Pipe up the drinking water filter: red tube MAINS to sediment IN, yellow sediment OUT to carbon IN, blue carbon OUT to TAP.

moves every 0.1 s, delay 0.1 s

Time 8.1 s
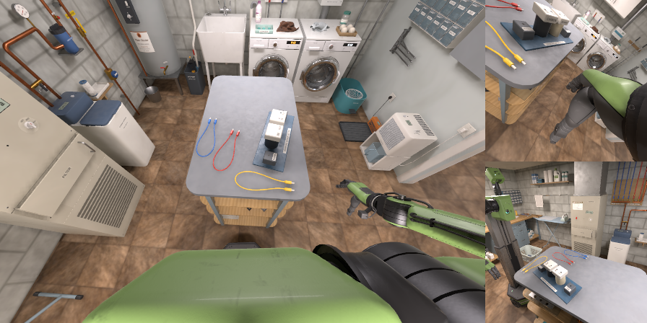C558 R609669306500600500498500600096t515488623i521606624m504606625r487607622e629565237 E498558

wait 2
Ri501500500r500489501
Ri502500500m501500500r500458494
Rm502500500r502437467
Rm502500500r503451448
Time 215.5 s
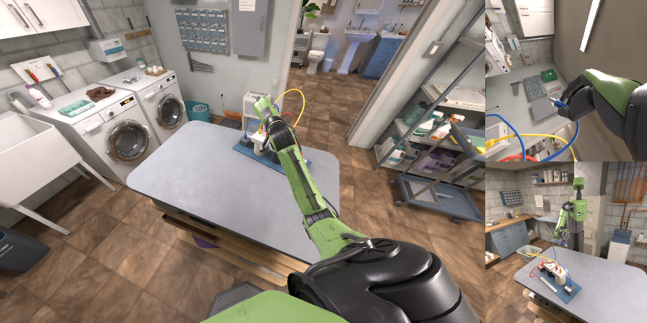C547 R526592407518536592437432539009t518535624i524560625m506558625r490543555e562625297 E479547

R528545507501503473500
R530547505500503473500
R531545503499502473500t499519493m500493497
R529541502499502476500
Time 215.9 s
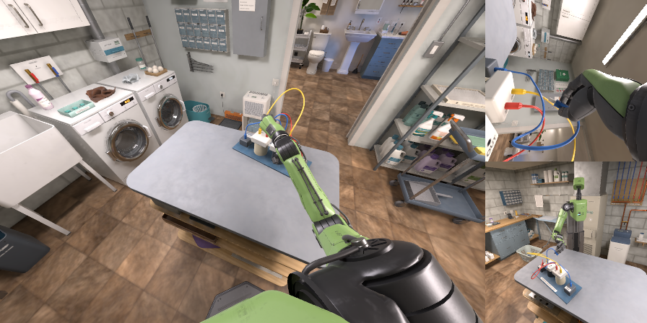C547 R538611410534524591417462541009t517535624i524560625m506559625r490543555e569626291 E479547

R523531501500501481500i498489496
R516521499500500487500
R508510499
hold
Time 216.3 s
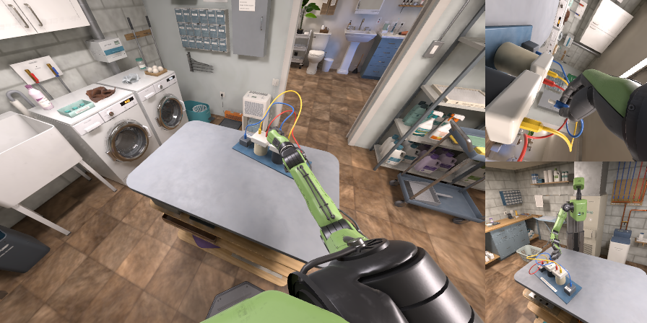C547 R549625410541513590411487543009t515535624i524559625m506560625r490543555e573626288 E479547

R500500500
hold
hold
hold
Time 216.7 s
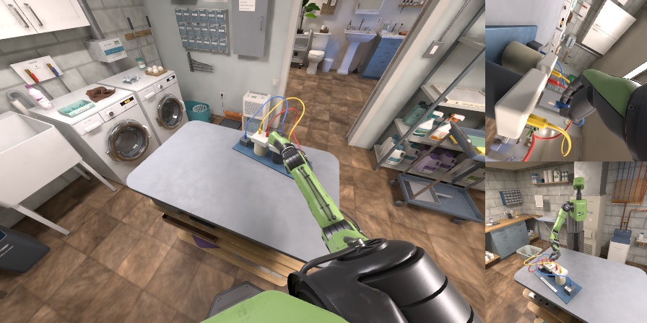C547 R550626410541513590410488543009t514535624i524559625m506560625r490543555e574626287 E479547

hold
hold
hold
hold
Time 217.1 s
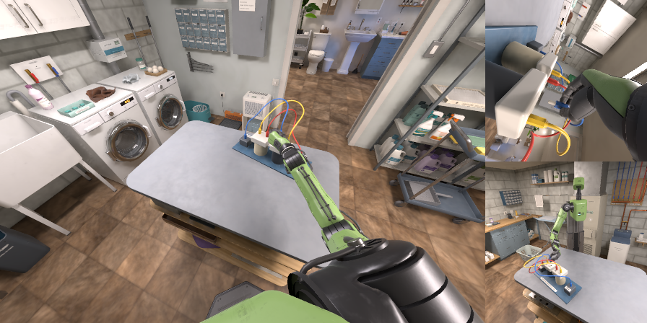C547 R549626410541513590410488543009t514535624i524559625m506560625r490543555e574626287 E479547

R500499500500500499500t503519493m500490495
hold
R499499500500500500500
hold
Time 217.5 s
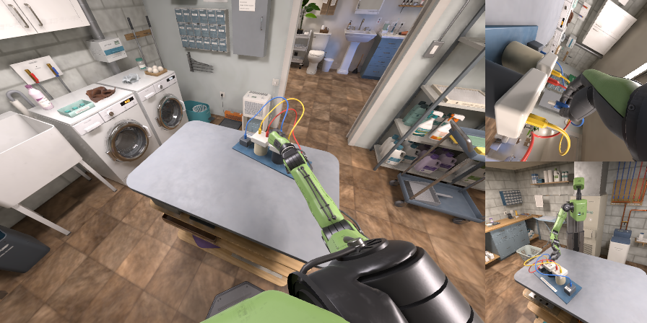C547 R549626410542513590410489543009t515535624i524559625m507560625r490543555e574626287 E479547

R500500500
hold
hold
hold
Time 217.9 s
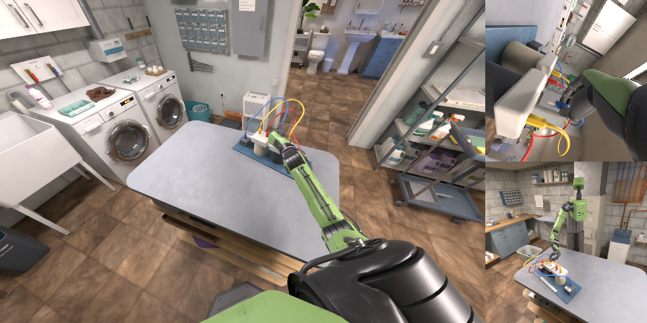C547 R549626410542513590410489543009t515535624i524559625m507560625r490543555e574626288 E479547

hold
hold
R500504501501499501500
R500507501501499503500
R500509501
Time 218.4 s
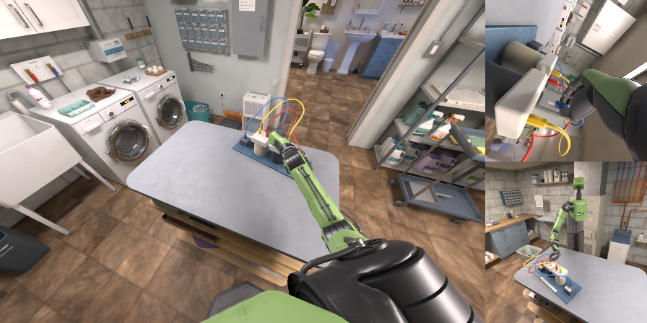C547 R550626410541513590410488543009t515535624i524559625m507560625r490543555e574626287 E479547

R500509500
R500508500
R500507500500500500500
R499506500
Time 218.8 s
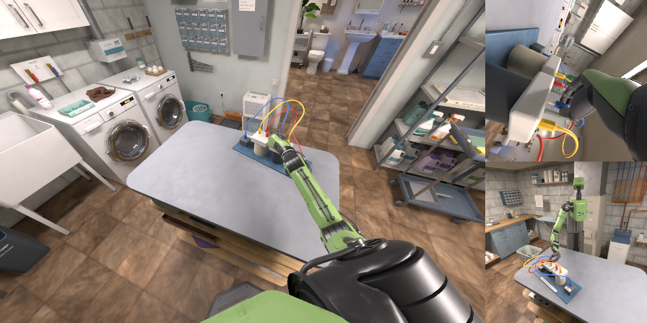C547 R550630411540514591410486542009t515535624i524559625m507560625r490543555e573626287 E479547

R499505500
R500504500
R500503500
R500504499500500500500
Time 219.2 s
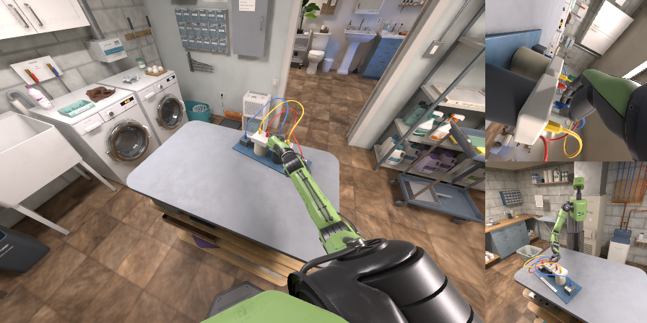C547 R549632411540514591410486542009t515535624i524558625m507560625r490543555e572627287 E479547

Rt504520492
R501503500t505523490i498489496m499488494
Rt505526489i498488495m499487493
Rt505527488i498487495m498486493
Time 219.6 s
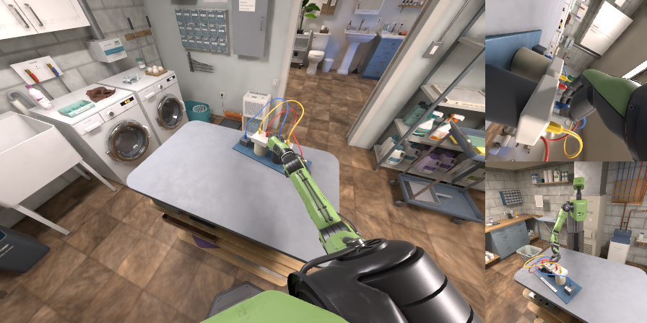C547 R549632411539513591410486541009t514535624i524558625m507560625r490543555e572627287 E479547

hold
Rt506531485i497485494m499484492
Rt507535482i496483492m499482490
R501503500i496482492m499481490
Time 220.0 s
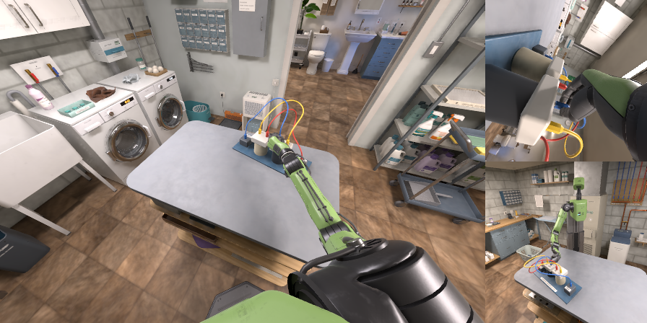C547 R549632411540513591410486541008t514536624i524558625m506560625r490543555e572627287 E479547

R502506502499500502500
R503509503499500504500t506536481m501482491
R503512502498501504500
R503513501
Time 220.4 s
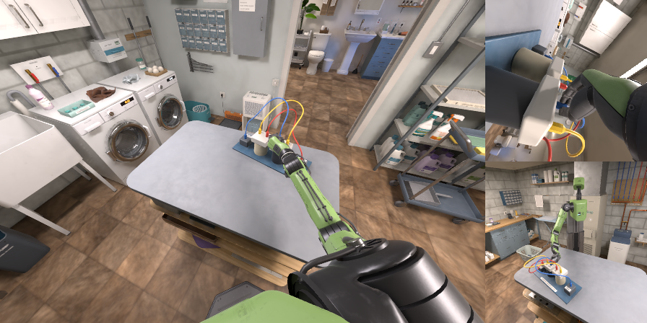C547 R550633411539514591410483541008t515535624i523557624m510559624r490543555e572627288 E479547

R503513502498501500500
hold
R503506501499500500500
R502500500500500500500
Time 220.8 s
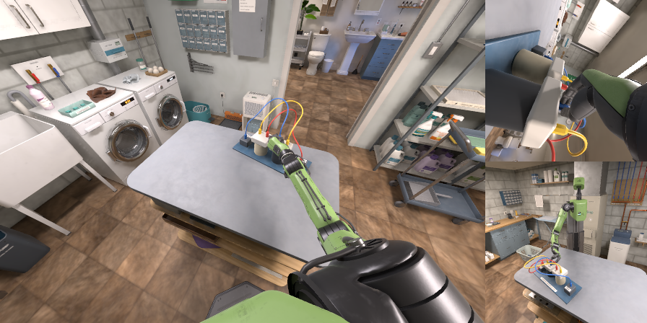C547 R550634412539515591411482541007t512535624i523556624m510559624r490543555e571627289 E479547

R501499501
hold
hold
Rt504520493i499492497m497491497
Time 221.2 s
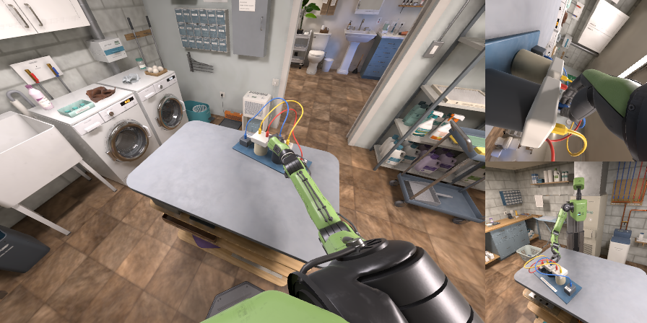C547 R549634411538515591411482541007t513535624i523556624m510559624r490543555e572627287 E479547

Rt499500500i500499500m500499500
Rt500499500i500501500m500501500
Rt500498500i500503500m501502500
Rt500498499i500504499m501504499
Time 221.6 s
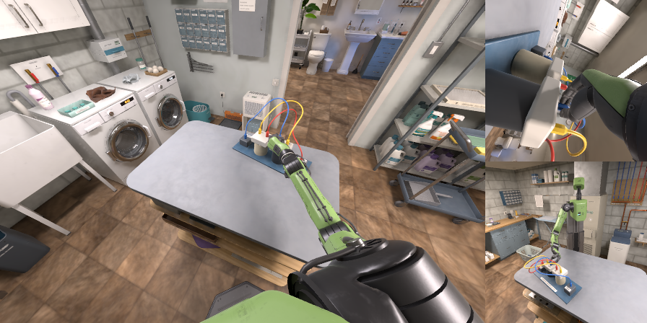C547 R550634411538515591411482541011t512533624i523557625m510560625r490543555e572627287 E479547

Rt501492499i500509500m500508500r500499503
Rt502492500i500509501m499507500r500499505
Rt502495501i500505501m497503501r500499505
R500499499t501499501i500502501r500499506
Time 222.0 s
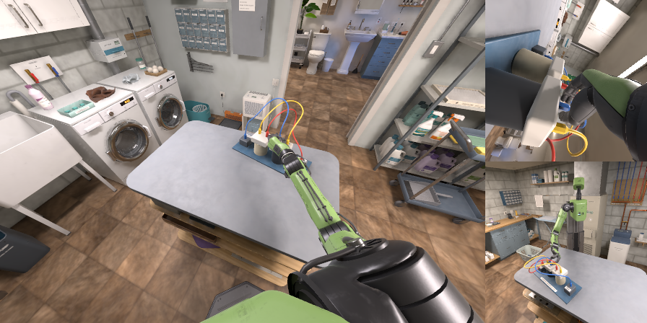C547 R550634411539515591411482541022t513528624i524564624m511567624r490542557e572627287 E479547

Rt501501500m497499500r500499505
R500498500500500498500r500499504
R499493501500501496500m499500500
R499489501499502493500
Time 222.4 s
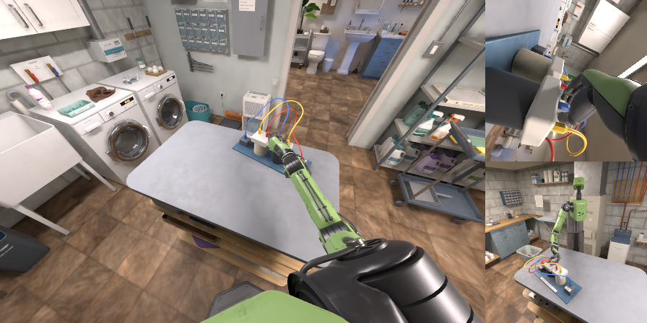C547 R550634411539515591410483541027t515526624i524568626m507568625r490541565e572627287 E479547

R499488500498503491500
R500491500498503492500r500500501
R500495500
hold
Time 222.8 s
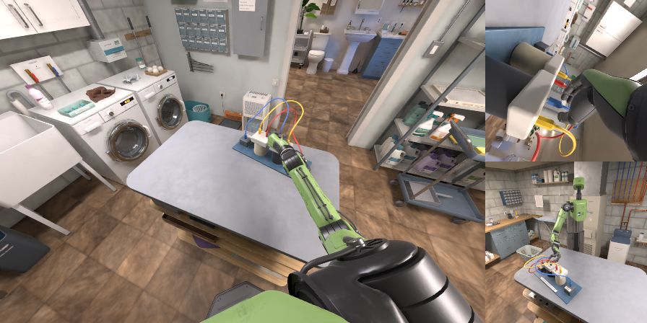C547 R550629411543513590410492544027t515526624i524568626m507568625r490541565e572626288 E479547

R500500500500500500500
hold
R500501500
R500502500
R500503501
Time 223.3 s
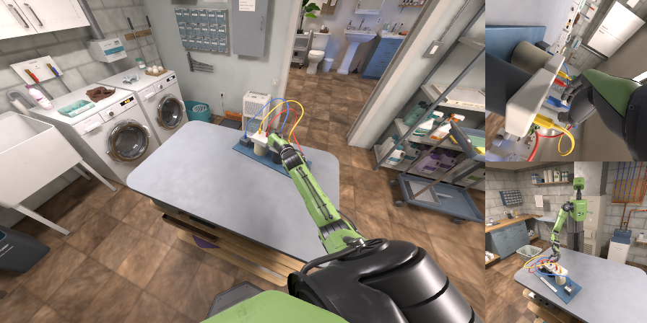C547 R550629411544512589411495545027t515526624i524568626m507568625r490541566e572626288 E479547

hold
hold
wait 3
R500499499
hold
